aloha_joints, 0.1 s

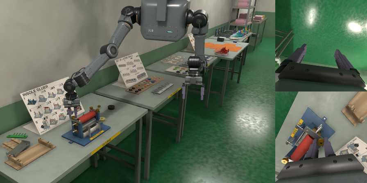R joints 47 6 33 25 45 -62 75, 574 -435 156, 0 0 -100, 59 -81 0, 23. L joints -11 6 0 126 1 -95 -1, 418 279 328, 35 8 -93, 2 100 10, 94. Torso joints 712. Base. Camera 1787 349 908, -89 -26 -38, -29 96 2
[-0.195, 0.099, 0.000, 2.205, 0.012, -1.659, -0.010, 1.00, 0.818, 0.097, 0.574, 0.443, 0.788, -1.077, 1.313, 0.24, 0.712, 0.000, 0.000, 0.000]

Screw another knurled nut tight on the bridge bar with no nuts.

[-0.197, 0.099, 0.000, 2.205, 0.012, -1.658, -0.010, 1.00, 0.868, 0.108, 0.655, 0.362, 0.837, -0.990, 1.655, 0.11, 0.713, 0.000, 0.000, 0.000]
